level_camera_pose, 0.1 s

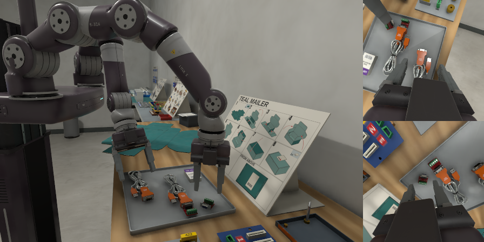R 78 293 514, -1 100 -1, -99 -1 16, 49. L -120 285 570, 33 83 -46, -89 10 -45, 80. Base. Camera 355, 1 22 97, 100 -3 0
R519573379499600499401499516049 L470571393533583454411510455080 B500500500

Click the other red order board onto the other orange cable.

R520576380500600499410500543049
